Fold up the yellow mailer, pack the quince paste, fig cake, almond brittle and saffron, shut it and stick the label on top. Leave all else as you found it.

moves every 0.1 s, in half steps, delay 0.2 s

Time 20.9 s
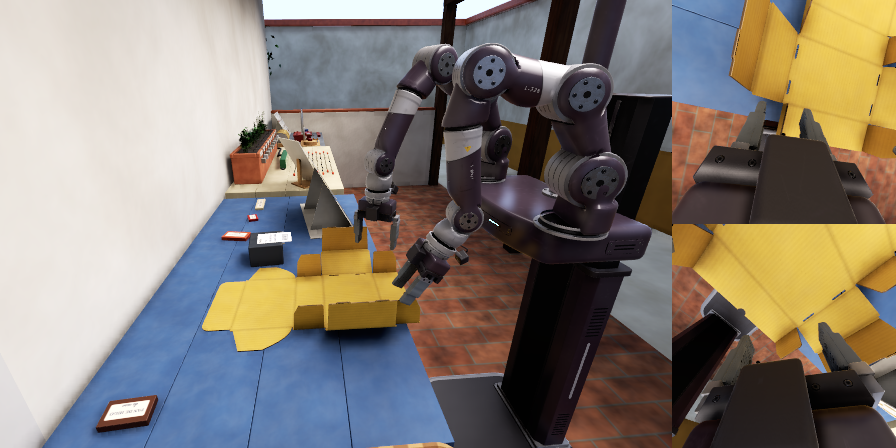C522 R530606466500600501406499535094e563488482 L538615419444583503486487598050e566498418

R539578486498468499500 L504524502495500540500
R526580497 L504506502498500517500
R514552503
R506518501
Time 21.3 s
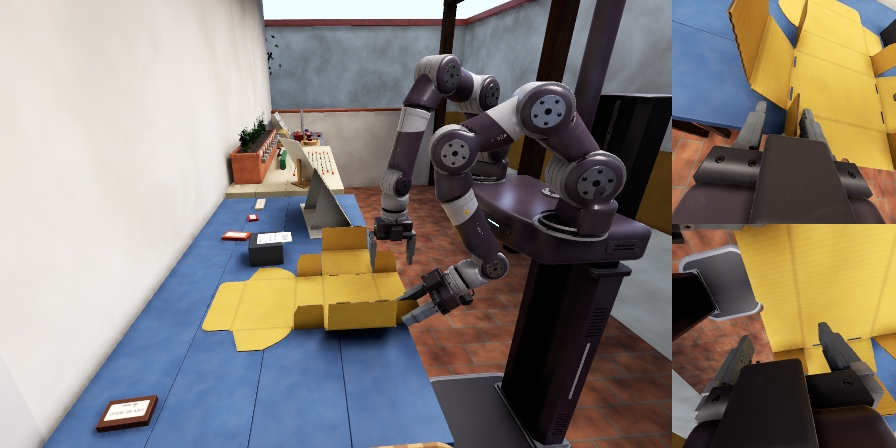C522 R539618460500600500400500492094e562496474 L539626419418557501491486599050e561530424

R502500501
hold
hold
hold
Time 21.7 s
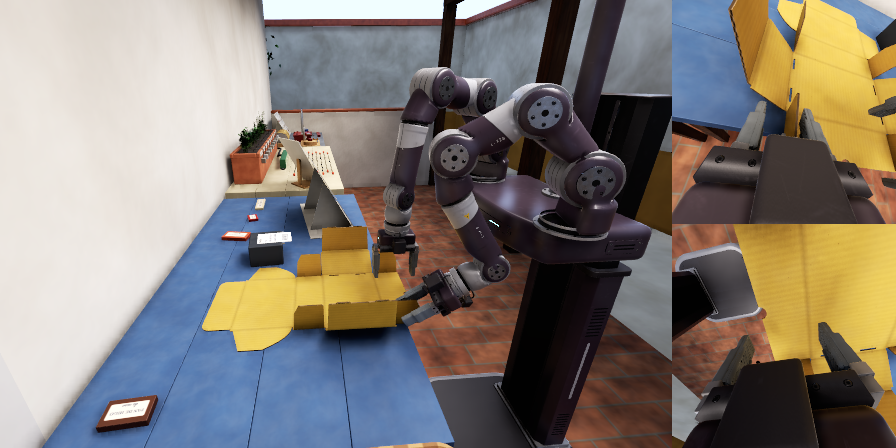C522 R541625460500600500400500492094e560501472 L539626419417556501492486599050e561531424

hold
hold
R499500502 L500500500
hold
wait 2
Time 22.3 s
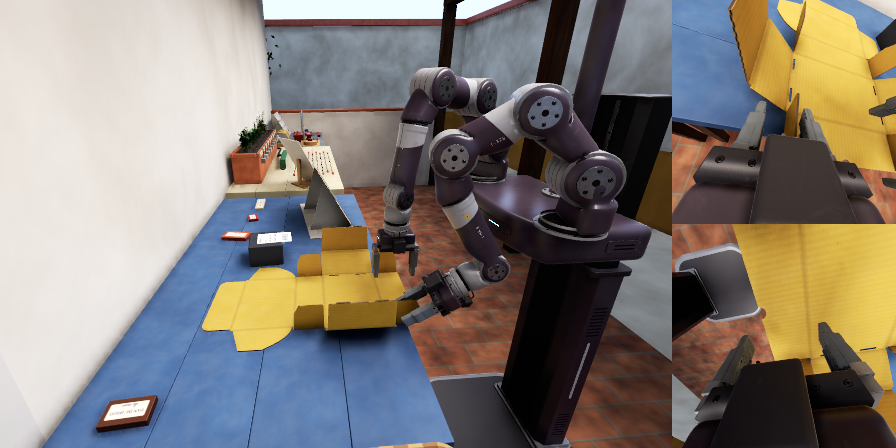C522 R541625460500600500400500492094e560501472 L539626419417556501492486599050e561531424

R499530511500500496500 L501498512500500500460
R497558519501500489500 L499498520500502500460
R496560516 L498498517500502500460
R499542506 L499498506500500500485
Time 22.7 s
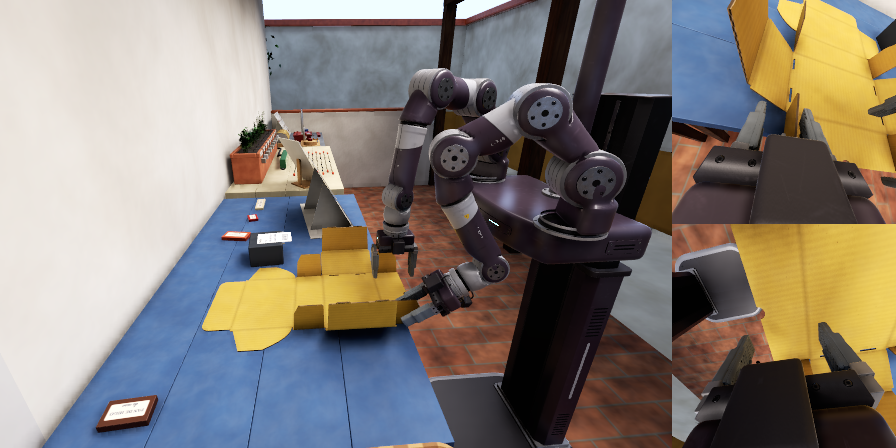C522 R541628461501600500400501492094e558503472 L539626419417556501492486599046e561531425

R502524501 L503498499504500502500
R503514499 L502498496507500499500
R503508499 L496496498507500486500
L489492499504500471500
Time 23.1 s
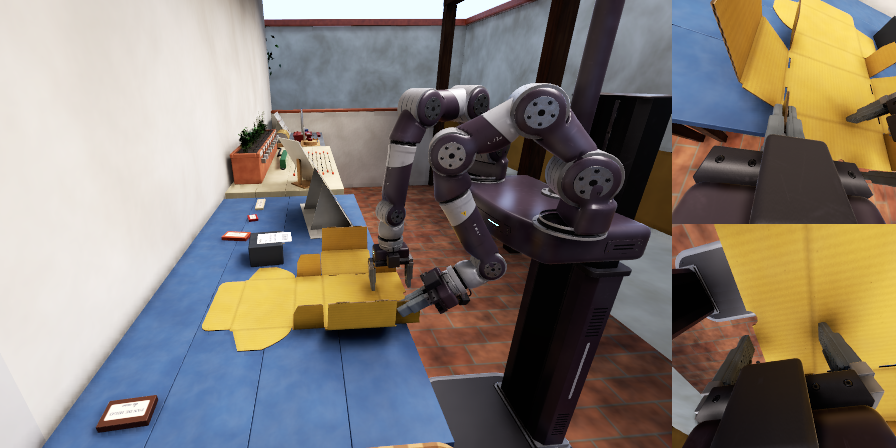C522 R540638463505600500400505492093e554512472 L538626421417555502492485599007e562531427

L483490498504500457500
L478490500504500448500
L475492501499500444500
L473492504496502442500
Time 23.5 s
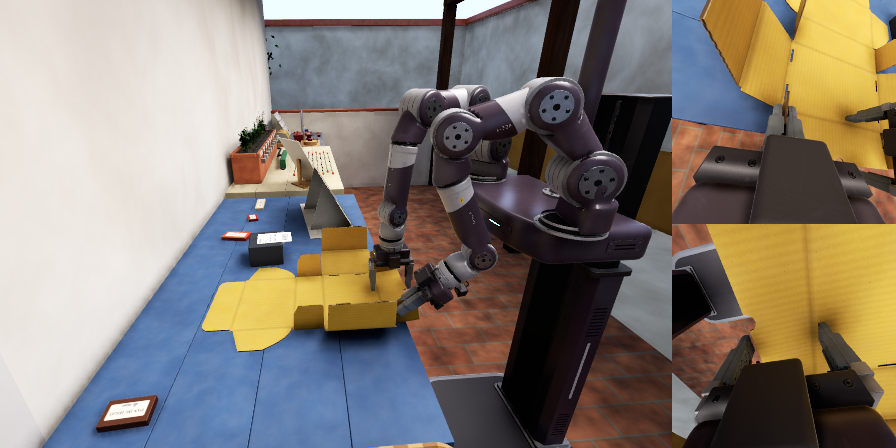C522 R540638463503600500400503493093e554512471 L536626421430571504489484598007e560518421

L472496506493506438500
L471498508493508438500
L473502509491510442500
L474506507494510445500
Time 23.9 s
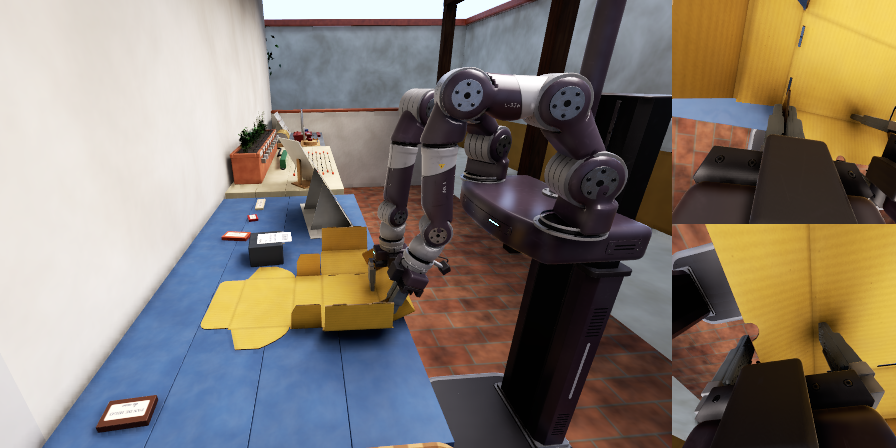C522 R539638463502600500400502493094e554512471 L531625421467594503488492599007e560502418

R505496503500500500500 L477508506496510451500
R499486502500500504500 L478510507497510458500
R474486498 L487512507497508467500
R454492497 L493512505499506475500
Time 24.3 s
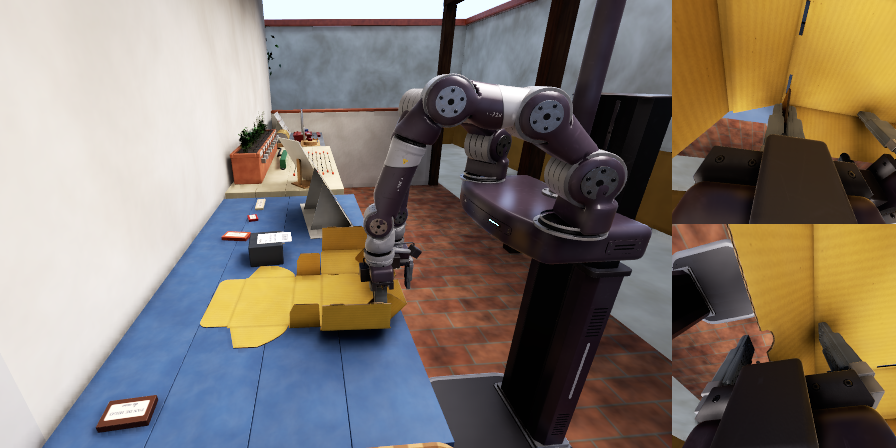C522 R540638463502600500400502493094e554512471 L526626422509600499495501600007e553506419

R465498498 L498510504500504487500
hold
hold
hold
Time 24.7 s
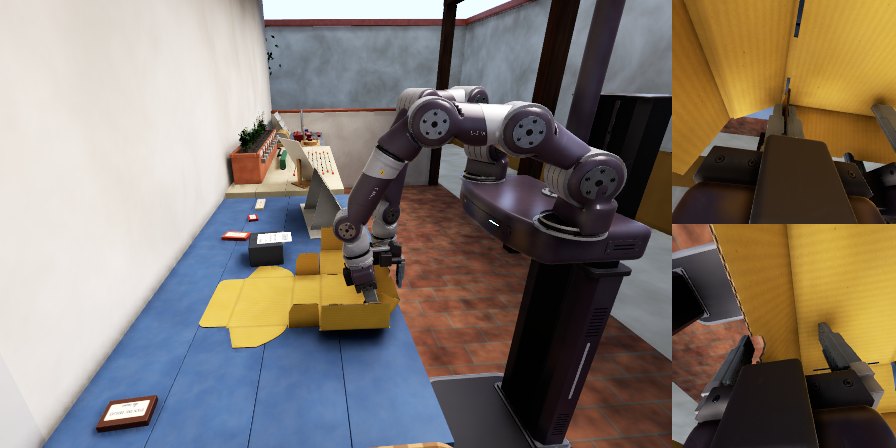C522 R533636462501600500400501493094e553512473 L523627423528596497501503600007e548515420

hold
R494498499499500502460 L492518503
R487498498499500502460 L485528503
R487500500500500500460 L482532504
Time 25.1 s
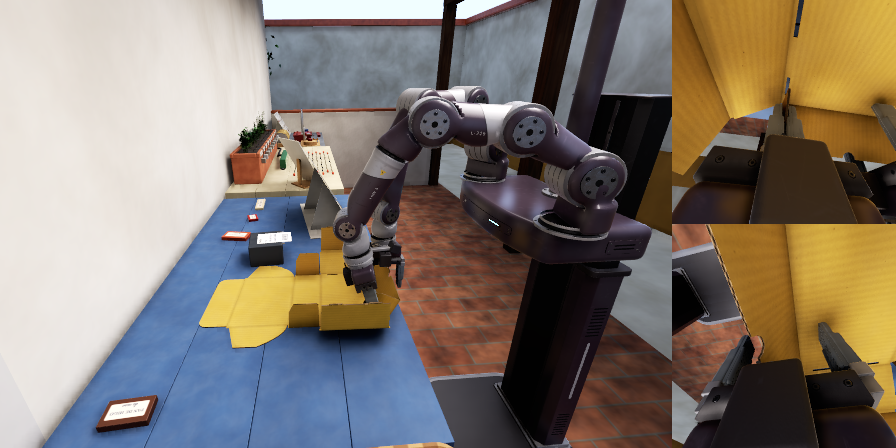C522 R533636462500600500400500493094e553512473 L524627423528596497501503600007e548515420

R489500499500500500460 L487530503
R496498500500500500460 L496524503
R500498500500500500490
R504500500502500496495
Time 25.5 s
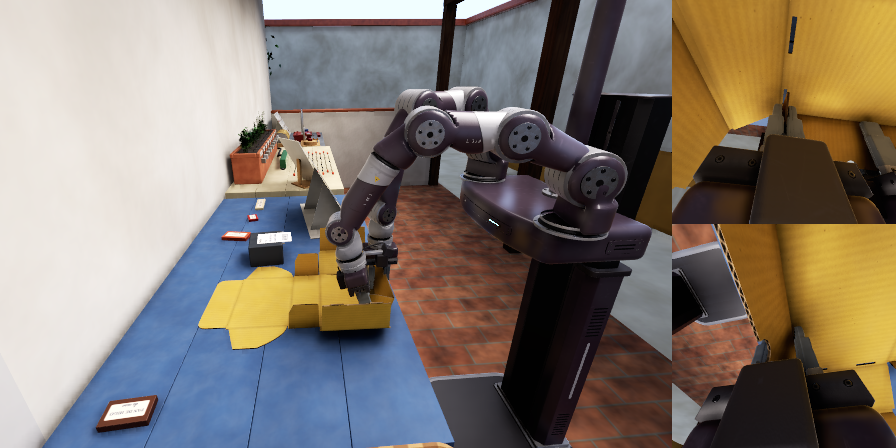C522 R530636462500600500400500492021e552513473 L520630423529596497502503600008e546520420

R504500500502502496495
R504500500501502498495
hold
hold
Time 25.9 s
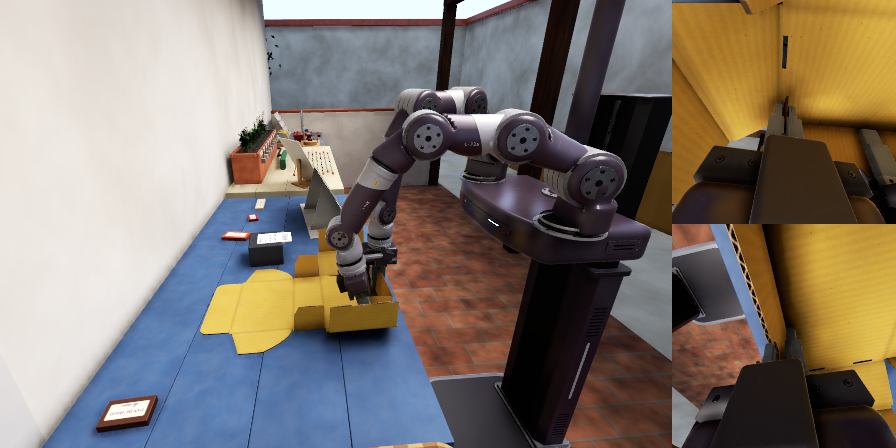C522 R530636462498600500400498492009e552512473 L520631423528596497501502600007e546521420

hold
hold
L501492503499498502540
L501478503499498502540
R502504501 L502454501499500502540
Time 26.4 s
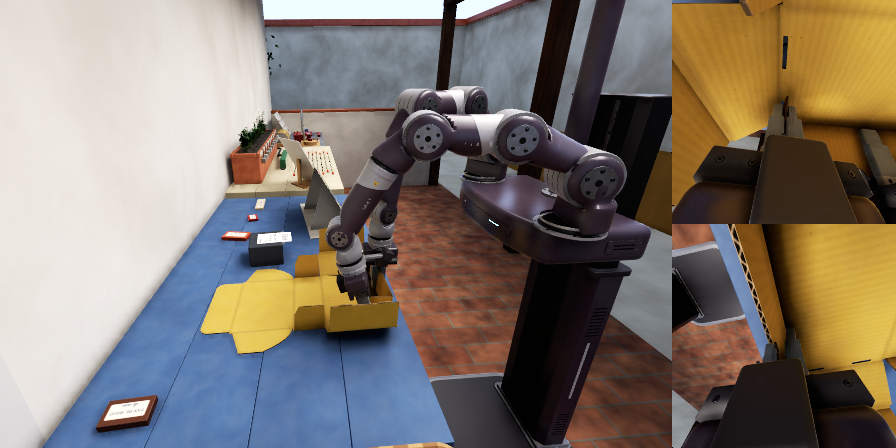C522 R530636462498600499400498491009e552512473 L520632423529596497501502600007e546521420

R502506501 L496434498500502504540
R502510501 L477424493503510521540
R502512501 L455426486506524537518
L444444483508550533500
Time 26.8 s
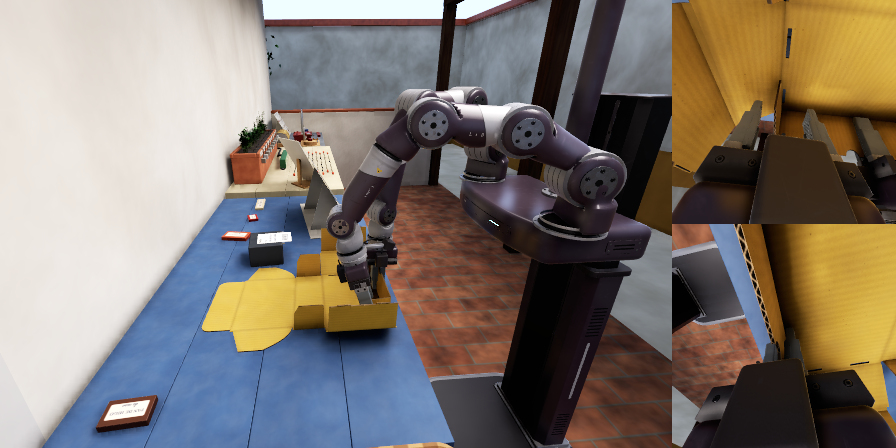C522 R530636462499600500400499492007e552513473 L520623423527596497501502600075e548513420

L435466483506576523500
L432480483503588517500
L434488484502592514500
L432502488498594513500
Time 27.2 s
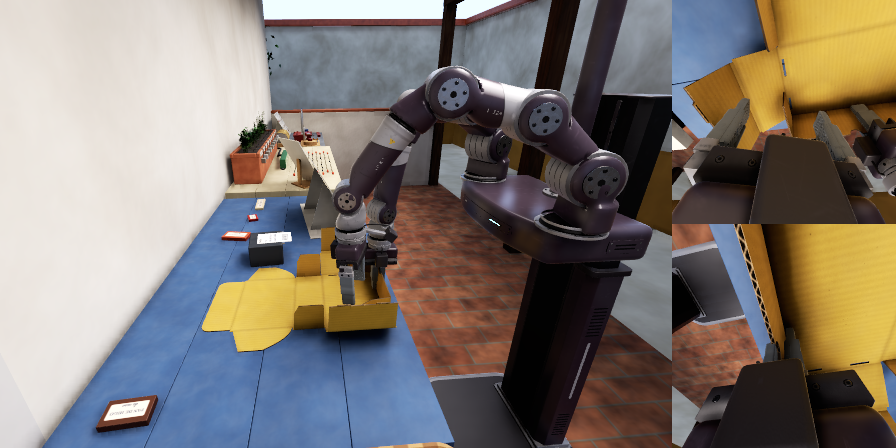C522 R530636462499600500400499492007e552513473 L509611420504600498535501594093e553502417

L430516491497592510500
L429538493495588509500
L435560496494580508500
L456582498495554506500
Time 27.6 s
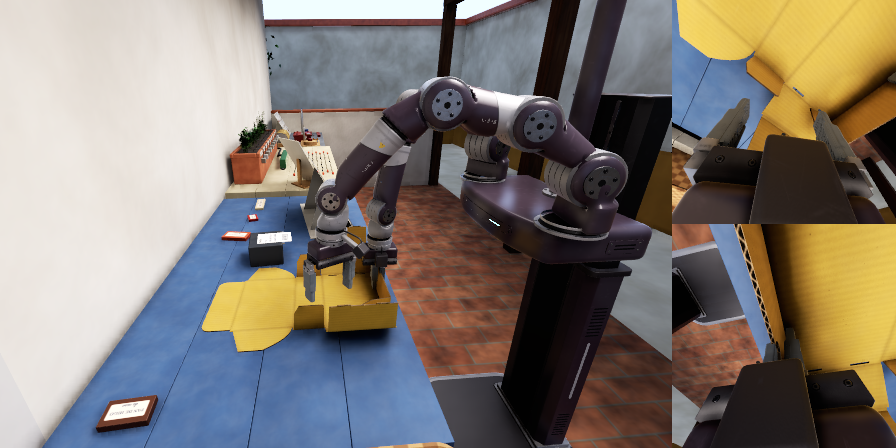C522 R530636462499600500400499492007e552513473 L494611417494600499586506550093e549508415

L482590500498524504500
L506560501
L521518504
L524486506
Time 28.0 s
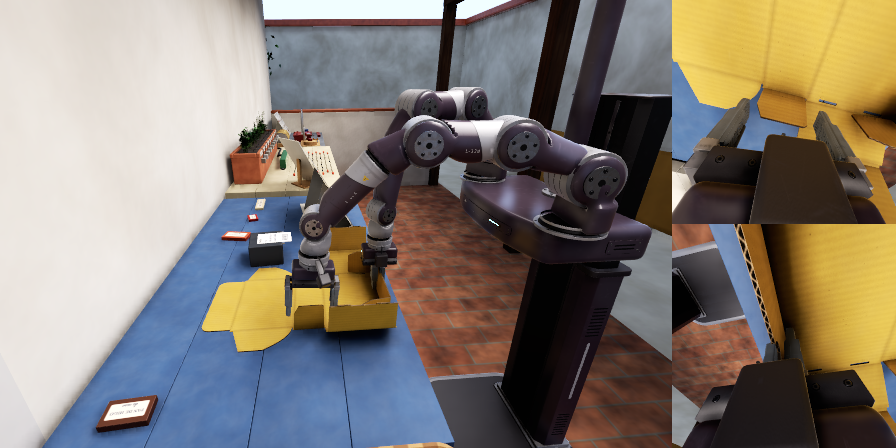C522 R530636462499600500400499492007e552513473 L484626416490600499599510512093e544525415

L523474503500500500500
L528470503500500496500
L532468503
L536470505501500494500
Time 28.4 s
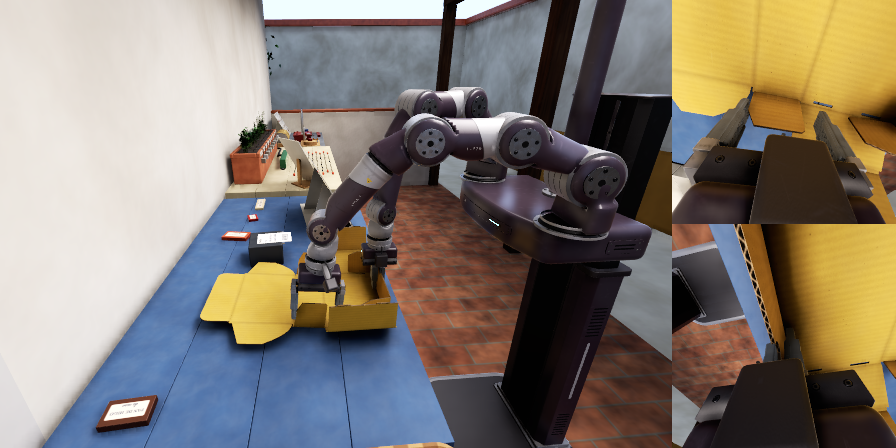C522 R530636462499600500400499492007e552513473 L488626417489599499599511511094e545521415

L540474505501500494500
L544476507501500494500
L546480506499500493500
L548486507500500491500
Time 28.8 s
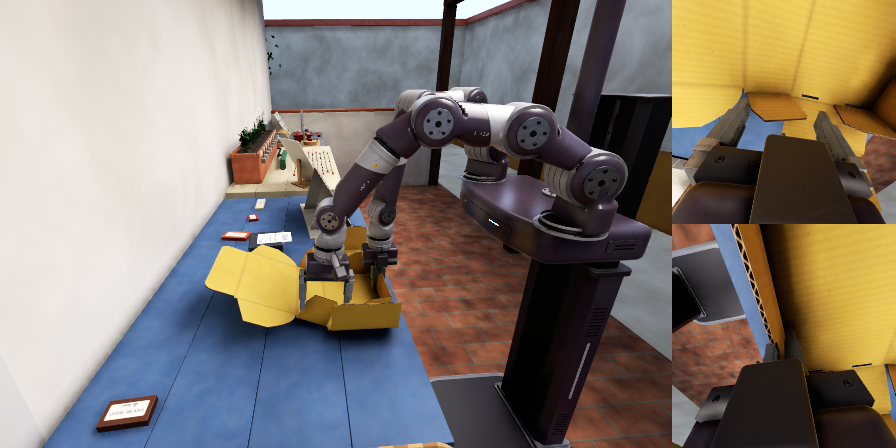C522 R530637462500600500400500491008e552513473 L493620417491600499599509511094e548513415

L546490506
L534498504
L517502502
hold
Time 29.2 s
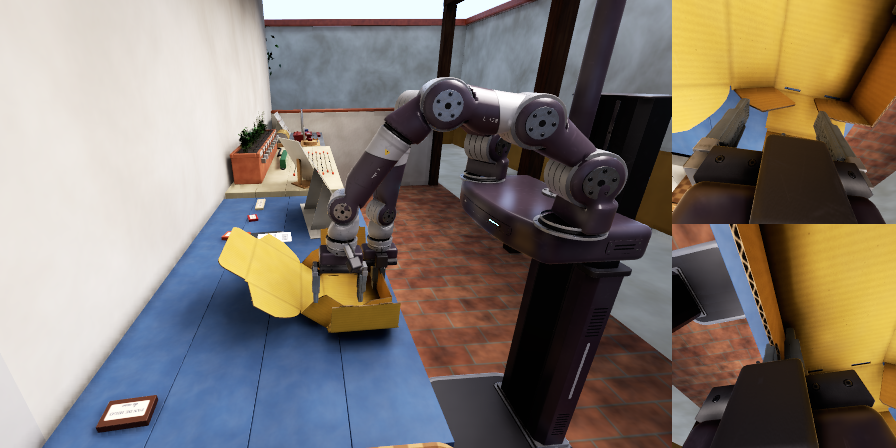C522 R530637462500600500400500491008e552513473 L502616418493600499599507511094e551506416

hold
L506504501500500496466
hold
hold
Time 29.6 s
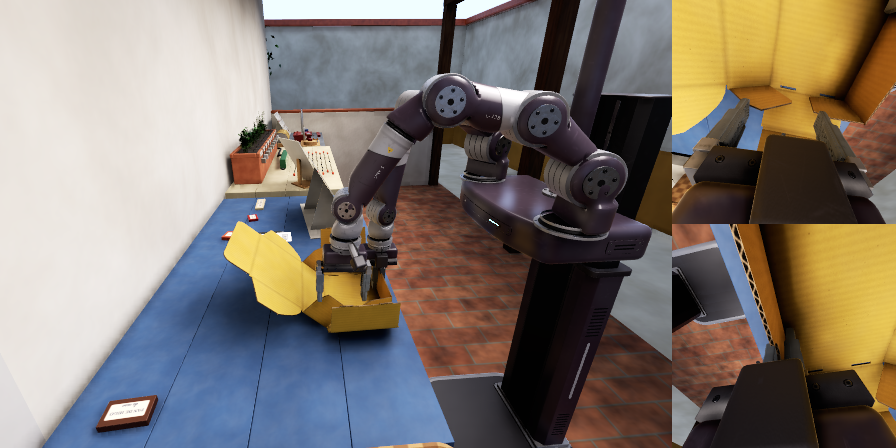C522 R530637462500600500400500491008e552513473 L503615418494600499599506511094e552505416

hold
L515508501501500494500
L527510505501500489500
L536514505500500487500
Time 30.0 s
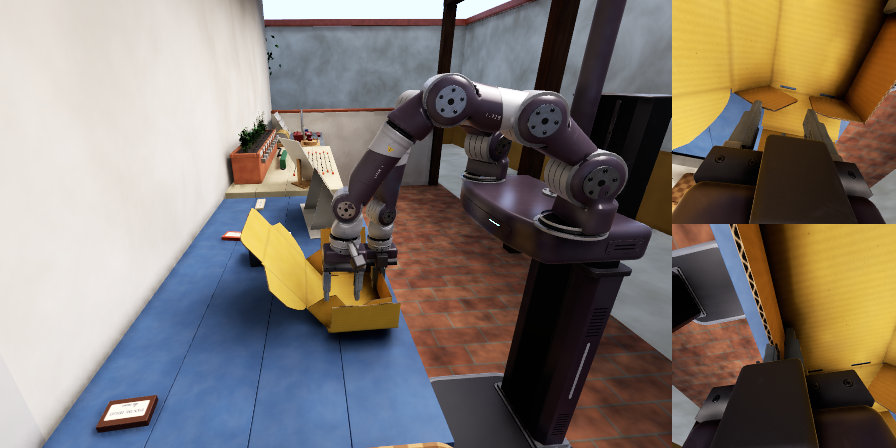C522 R530637462500600500400500491008e552513473 L503615418494600499599506511061e552505416

L538520506
L536524505
L533526506
L524526506
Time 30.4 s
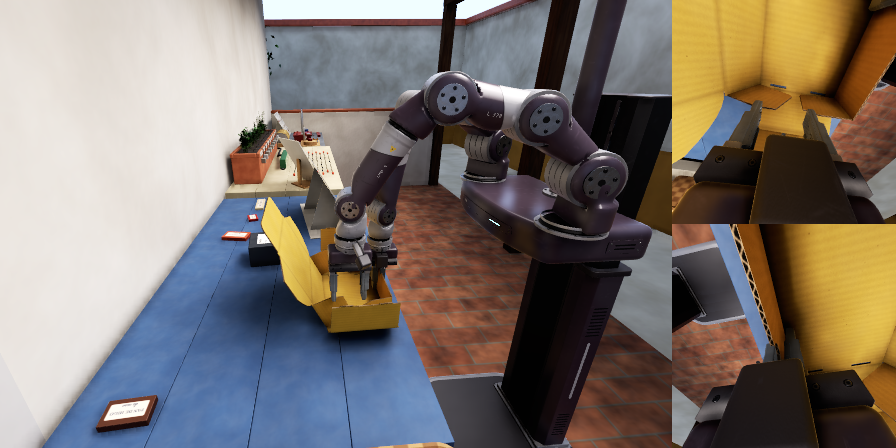C522 R530637462500600500400500491008e552513473 L508615419498600500599502511060e553504416

L519524503
L513522502
hold
L503516499
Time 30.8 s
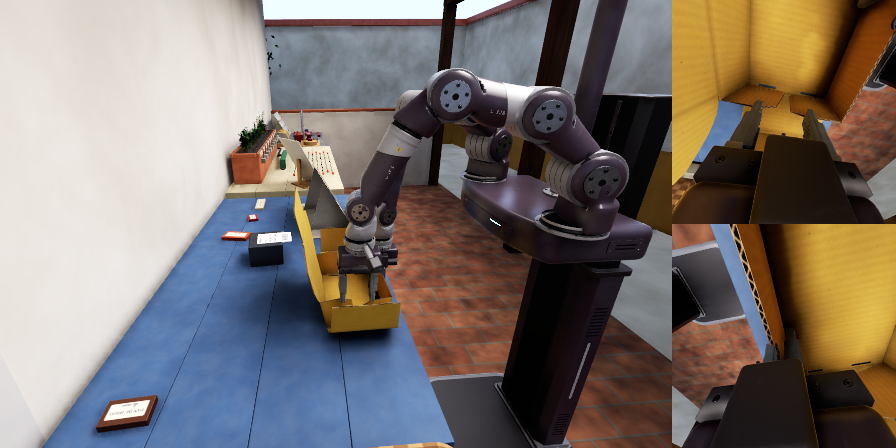C522 R530637462499600500400499491008e552513473 L513617420497600500599503511059e554503417

hold
hold
R499508502499502497540 L504516500501500494497
R499500502499502497540 L506518501
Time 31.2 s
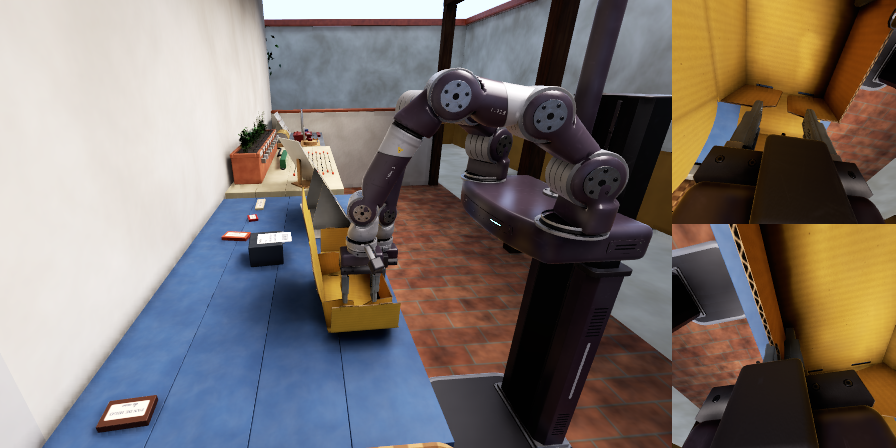C522 R530637462499600500400499491008e552513473 L513618420497600500599503511059e554503417

R500456500500502500540 L504516500
R501404503500502500531
R501382516500510500500
R498388535499522497500
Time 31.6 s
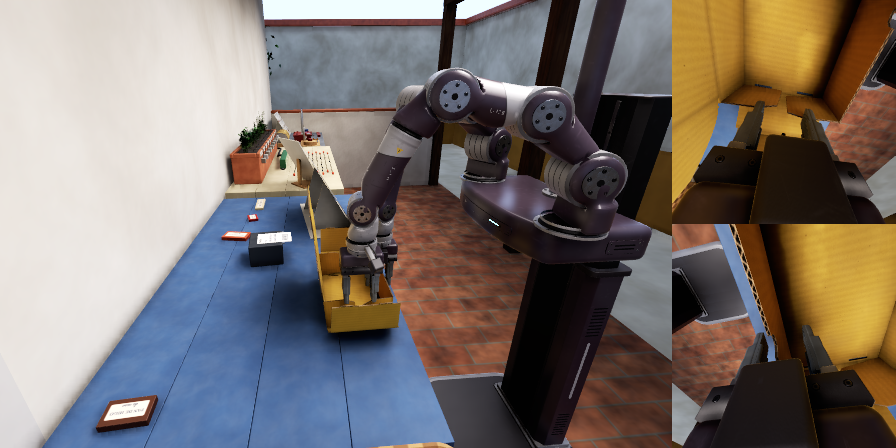C522 R530631462499600500400499492067e553511473 L514618420499600500599501511054e554503417

R491410567497542496500
R488436595498560495500
R486452612496568494500 L502514501499500497500
R484458615496572494500
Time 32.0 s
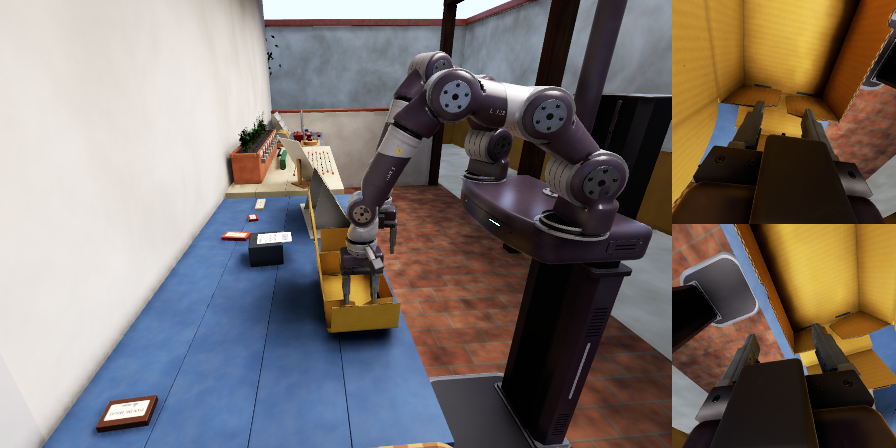C522 R529610472500600498401501514076e560492483 L514618420499600500599501510054e554503417

R476466618498574495500
R464476614498572495500
R450488611498570495500
R438498608500570496500
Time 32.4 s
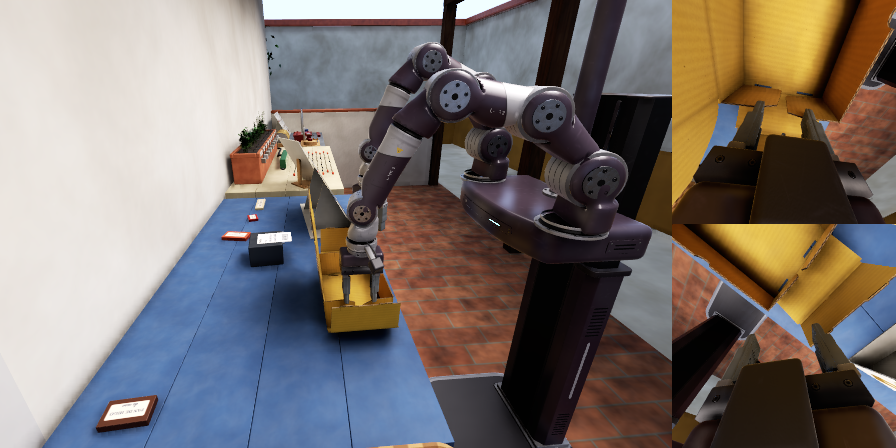C522 R525602496502600494422505562076e561485500 L514618420499600500599501510054e554503417

R433504605500568496500
R432510602499566497500
R439534590499560497500
R449562573499548497500
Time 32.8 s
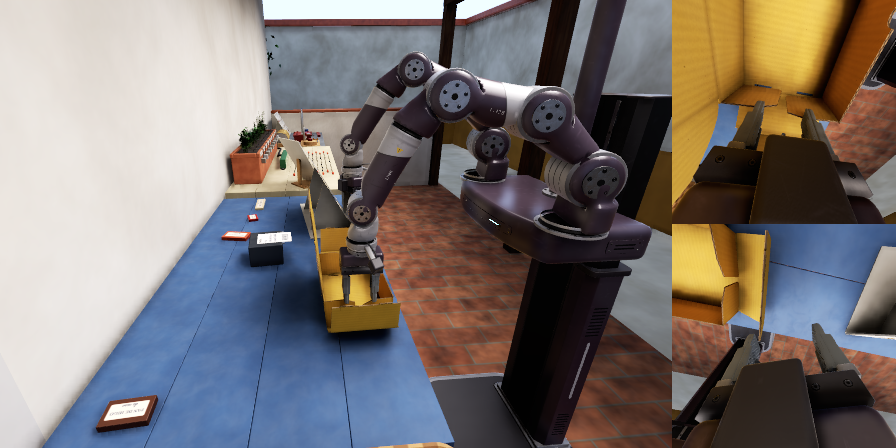C522 R512602518503600491461510592076e556489514 L514618420499600500599501510055e554503417

R468592545500528500500
R486602513502512501500
R501560480
R506504458
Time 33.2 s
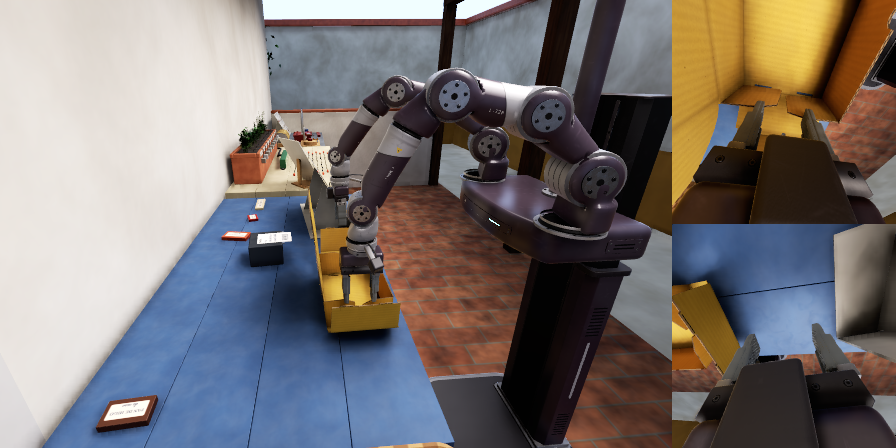C522 R504617531502599489489512599076e547504524 L514618421499600500599501510055e554503417

R508464445501500503500
R508454439
R509454430
R509458417
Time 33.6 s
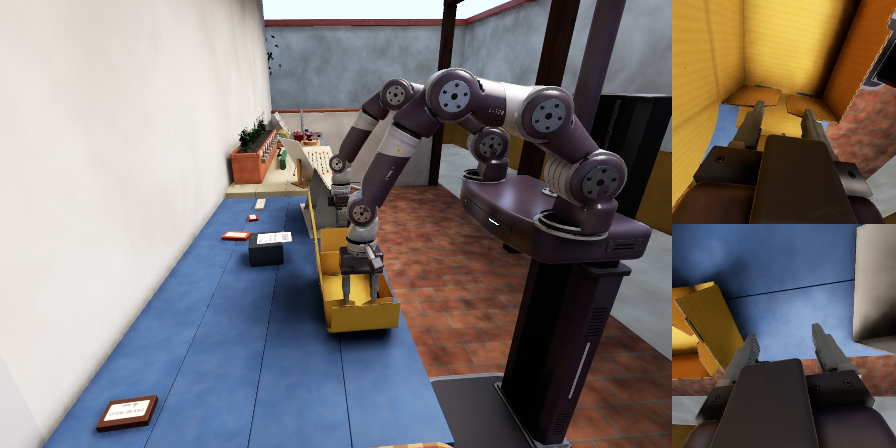C522 R505617522501599490490510599076e546506520 L514618421499600500599501510054e554503417

R510466413
R510476413
R510490415
R509502420
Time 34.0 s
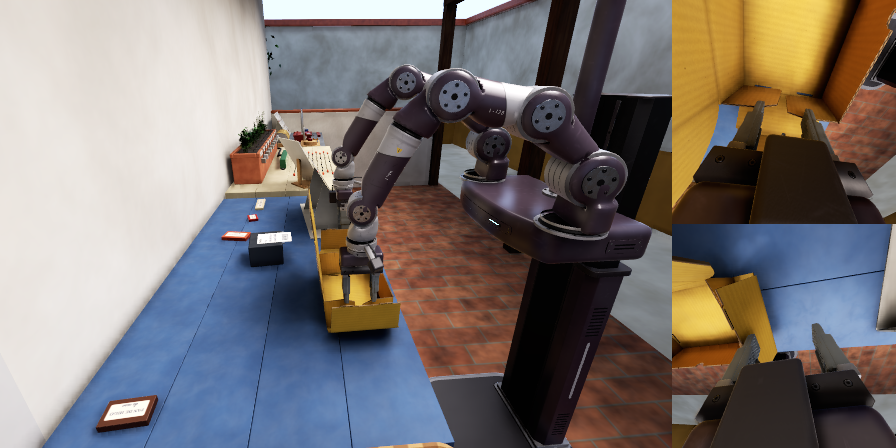C522 R506609506501600490489510599076e549498510 L514618421499600500599501510054e554503417

R509514426
R507524434500500500500
R500528455511500501500
R492530476519500503500
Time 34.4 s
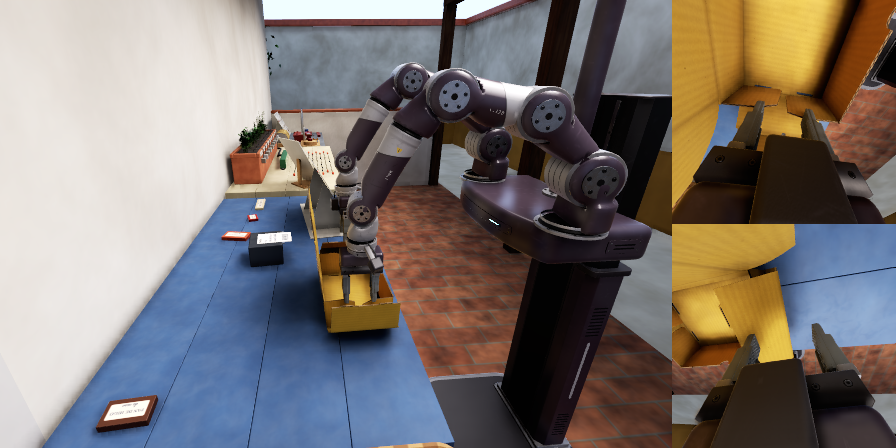C522 R508610489501600490489510599076e550497500 L514618421499600500599501510054e554503417

R488534487514500503500
R488536492
R493524496
hold
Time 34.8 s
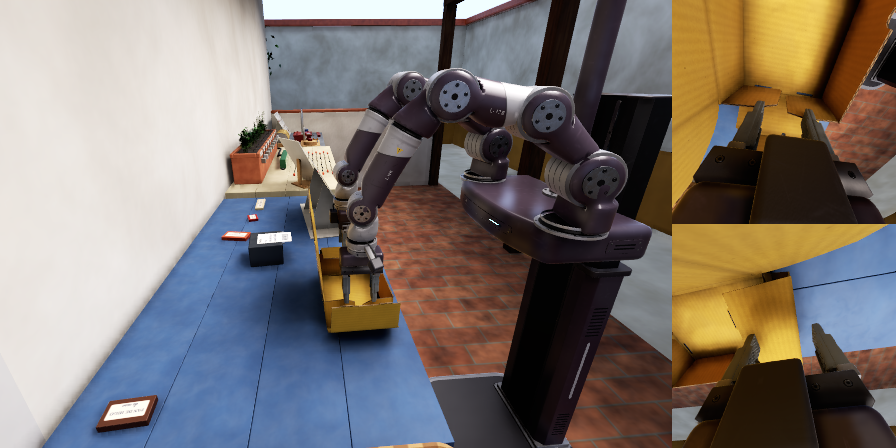C522 R507617485500600500489500599076e548502493 L514618421499600500599501510055e554503417

R498504499
hold
hold
hold
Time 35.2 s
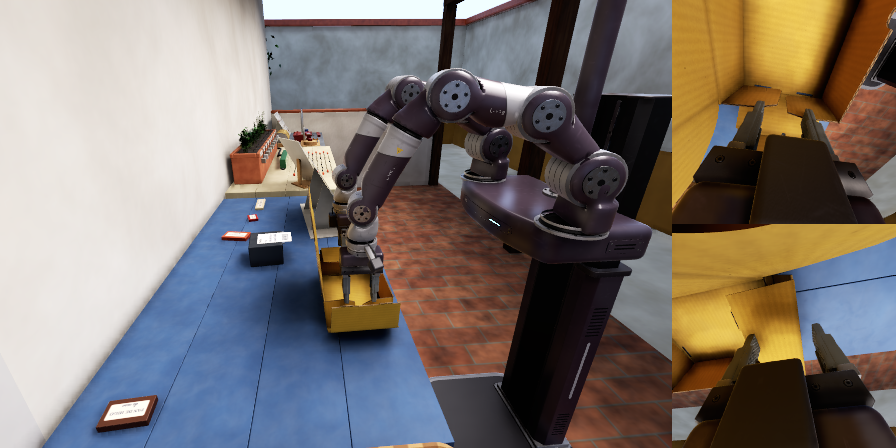C522 R506619484500600499489501599076e546505492 L514618421499600500599501510054e554503417

R497510480497500514480
R496516460494500529500
R501526467491500536500
R498522481489500544500
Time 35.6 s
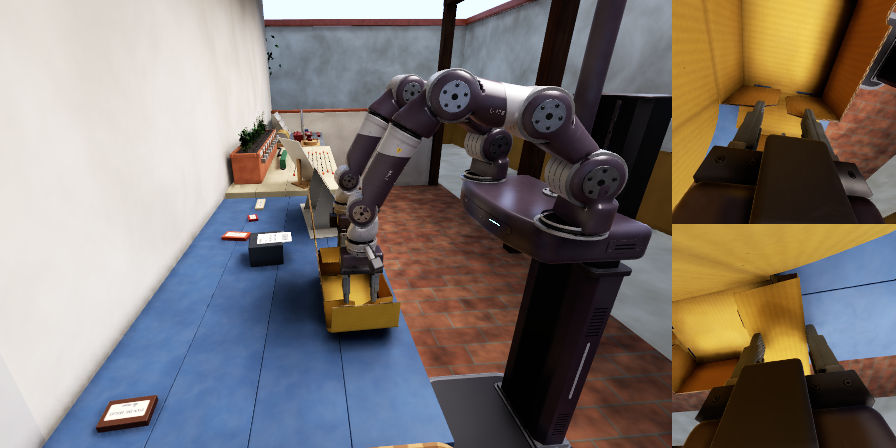C522 R506620481494600498489502599057e547504491 L514618421499600500599501510054e554503417

R503522495488502546500
R505528498489500544500e514530503 Le492512498
R503526504494500538500
R500524513502502530500
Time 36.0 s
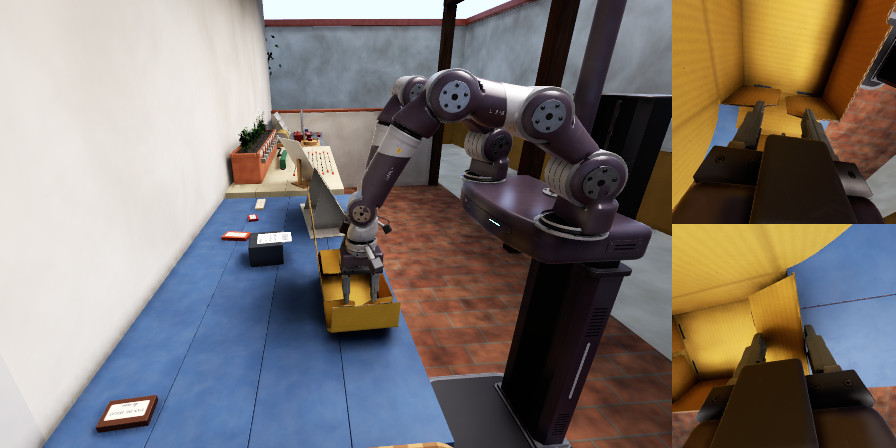C522 R506625477464593490489506599057e550505489 L514618421499600500599501510054e554503417

R500522522508504520500
R500522527508504511500
R498518521507502504500
R499512511
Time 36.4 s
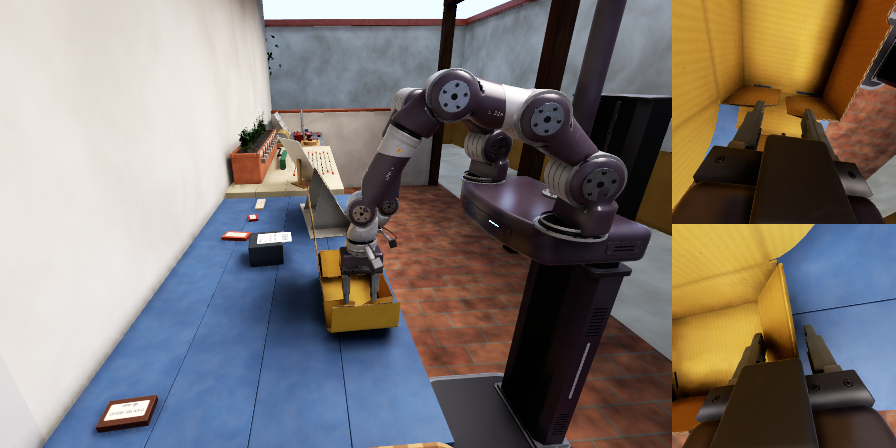C522 R506630480447584492489502599057e551512488 L514618421499600500599501510054e554503417

hold
hold
hold
R501508503500500500460
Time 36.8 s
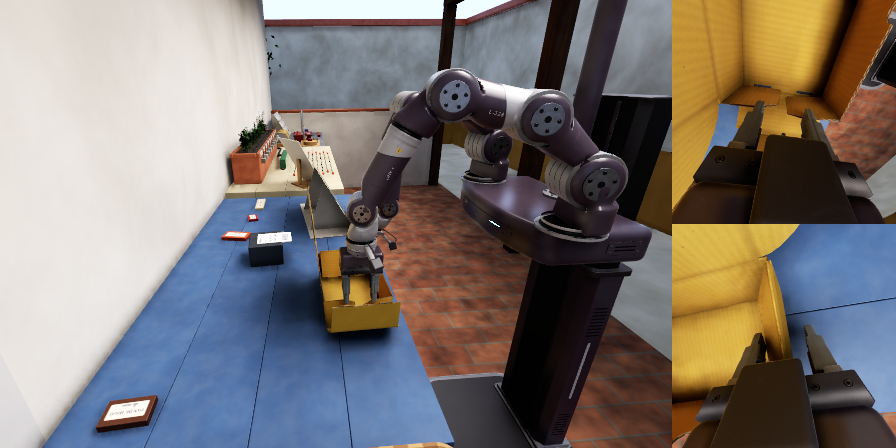C522 R506631482446584494490500599057e550514489 L514618420499600500599501510054e554503417

R501508503500498500460
R500506504500500500460
R499504506502500501477
R498504504501500503500
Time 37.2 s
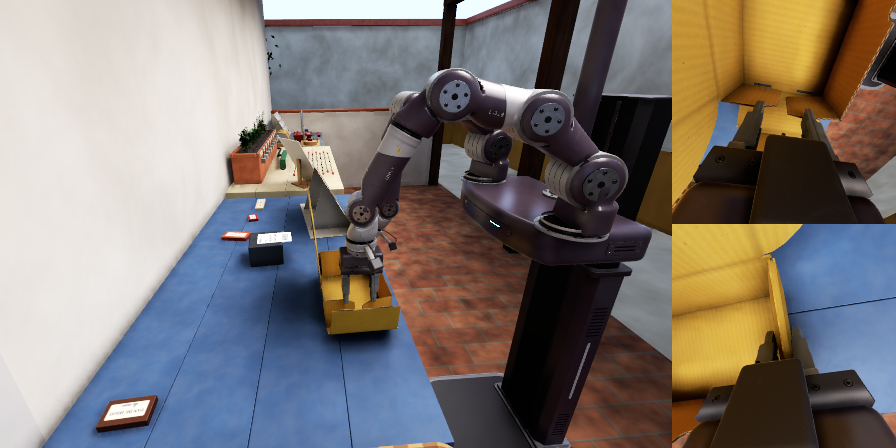C522 R506632482446584494489501599021e550514489 L514618420499600500599501510055e554503417

hold
hold
R500508500
R500512500
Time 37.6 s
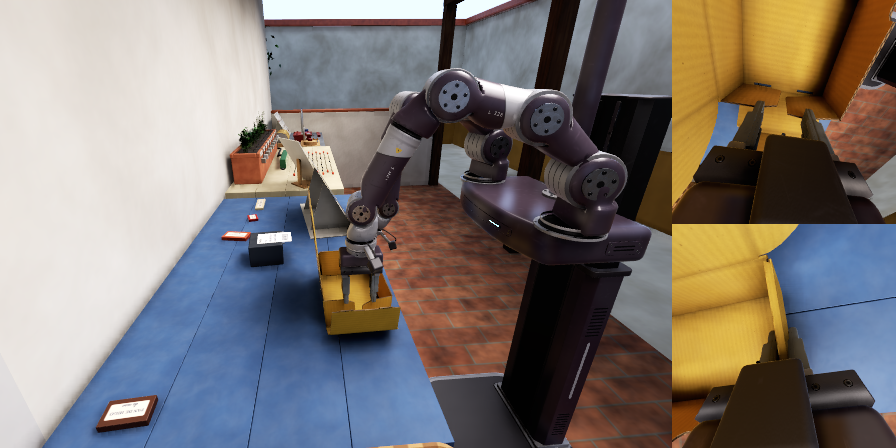C522 R506632483446584494490501599015e550514489 L514618420499600500599501510054e554503417

R500514500
hold
hold
hold
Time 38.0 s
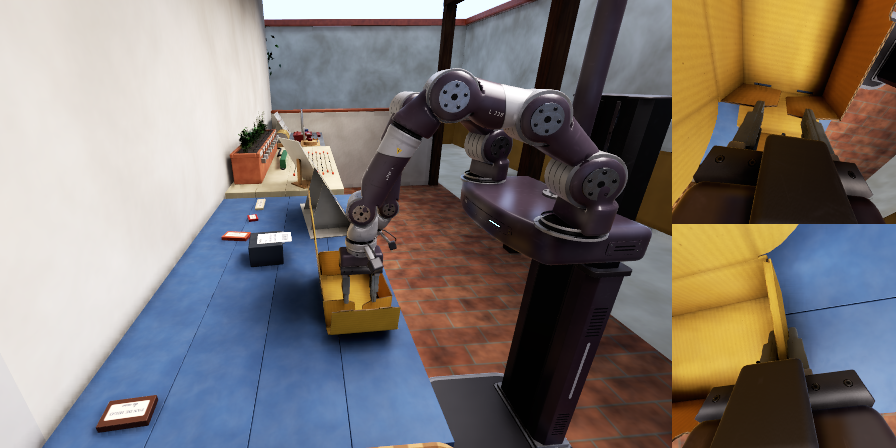C522 R506632483446584494489500599014e550515489 L514618420499600500599501510054e553503417

R498516504504500500506
R498520508508500502500
R498522508
R499526506
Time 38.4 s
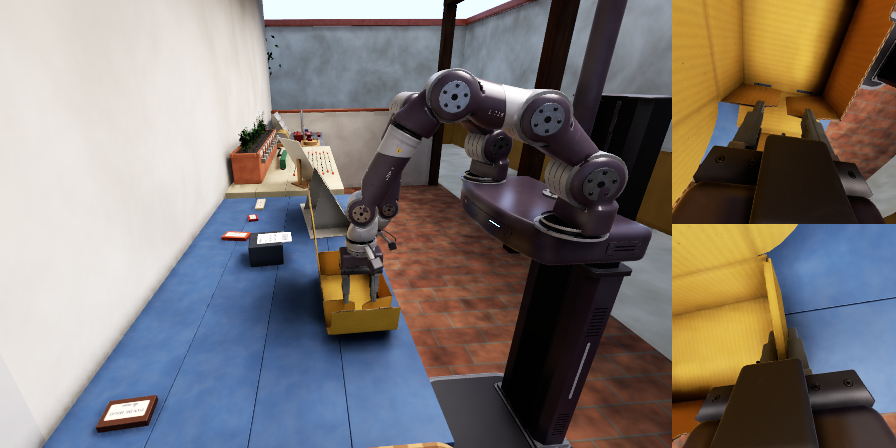C522 R506632483446584495489499599014e550515489 L514618420499600500599501510054e553503417

R497526505
R497528505
R497526505501500503506
hold
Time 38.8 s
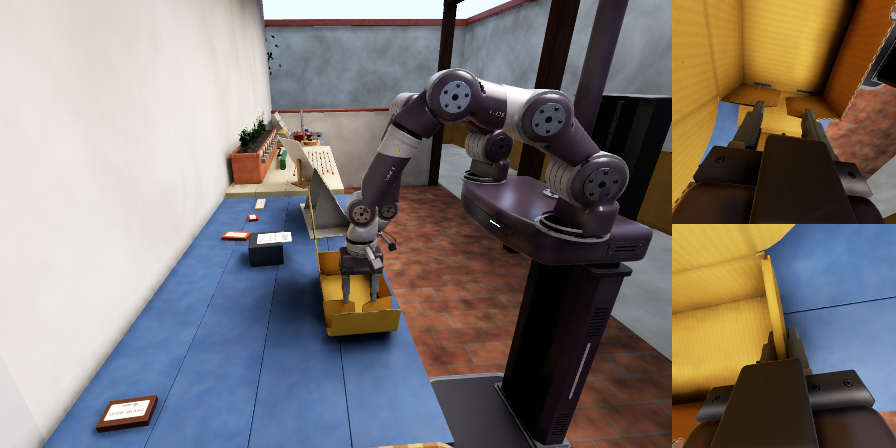C522 R506633483447585497490497599015e549515488 L514618420499600500599501510055e553503417

hold
hold
hold
R497522505501500503515
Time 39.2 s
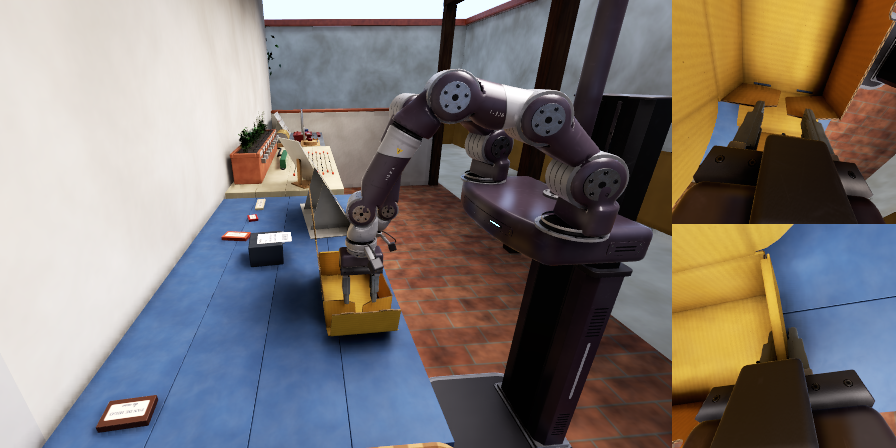C522 R506633484447585497490497599015e549516489 L514618420499600500599501510054e553504417

hold
hold
hold
R496520503
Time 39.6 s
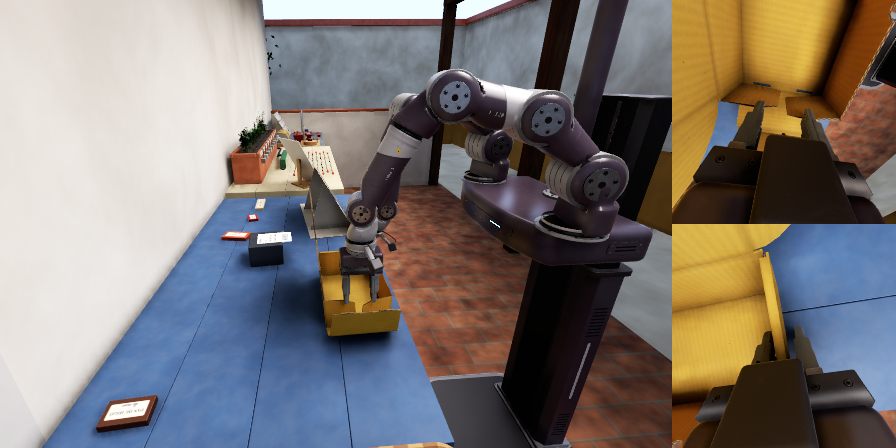C522 R506633484448585498490497599030e549516488 L514618420499600500599501510054e553504417

R496522500
hold
R496522500
hold
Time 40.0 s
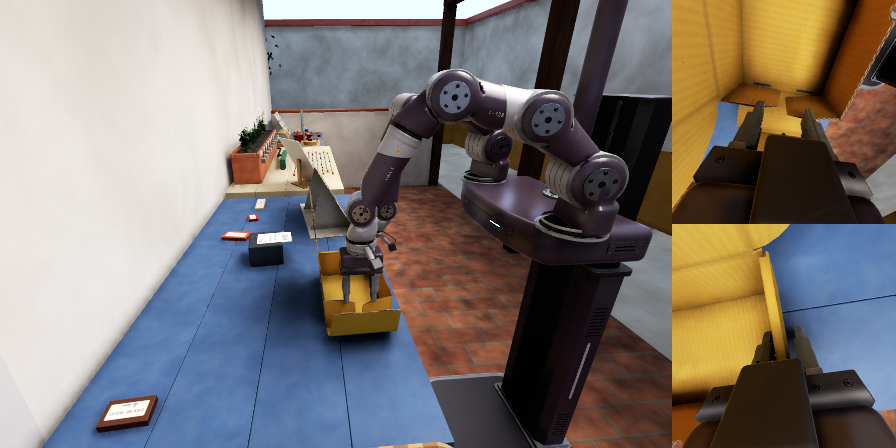C522 R506634484448585498490497599030e549516488 L514618420499600500599501510054e553504417

hold
hold
R496514500 L511494501501500498522
R496508500 L519470498501494498500
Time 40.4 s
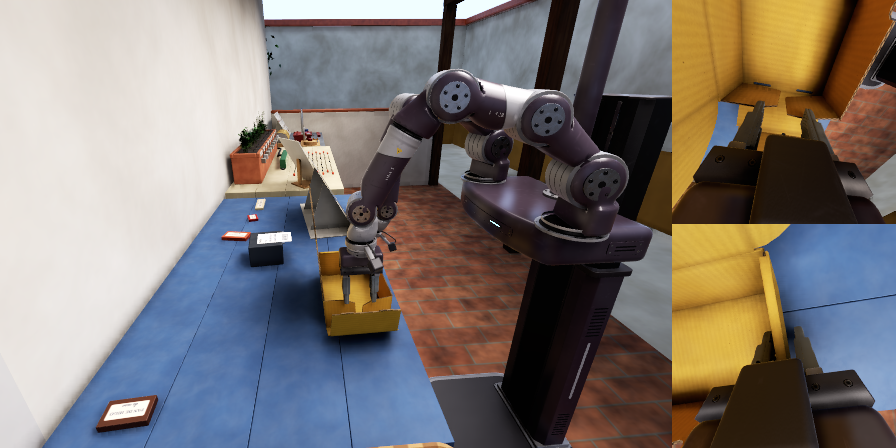C522 R506634483448586498490497599030e549516488 L514618420499600500599501510054e553504417

R496506500 L519436476501466498500
L519418449504434497500
L517426426505414496500
L512446410505406494500
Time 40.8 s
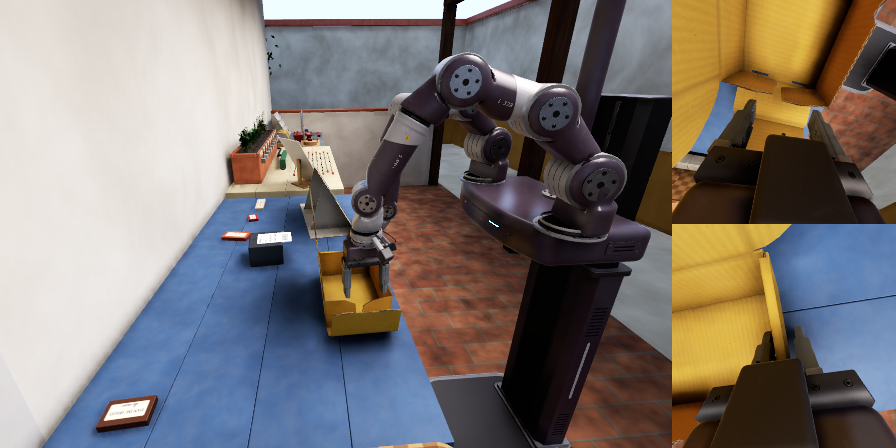C522 R506633483448585497490497599030e549515488 L517609417500600501597500526076e557497416

L507472398505404494500
L502494391505404494500
L501506388505404494500
L500514390505406494500
